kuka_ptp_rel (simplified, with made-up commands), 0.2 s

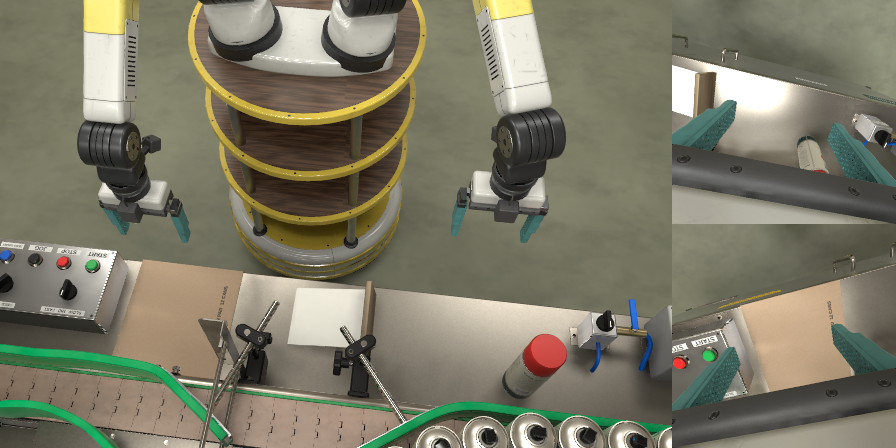R joints -2 33 -7 98 -6 47 1, 623 -204 218, 3 1 -100, 3 100 1, 110. L joints 24 28 0 87 -9 61 -20, 591 415 293, 1 0 -100, -1 100 0, 110. Camera 1149 209 1240, -49 -6 -87, -12 99 0

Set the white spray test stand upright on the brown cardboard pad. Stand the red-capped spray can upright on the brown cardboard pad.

R: PTP_REL {A1 -1.95, A2 -1.14, A3 -0.12, A4 4.93, A5 2.33, A6 -7.18, A7 5.50}
L: PTP_REL {A1 -0.26, A2 0.06, A3 -0.62, A4 1.79, A5 -0.50, A6 -4.68, A7 1.57}
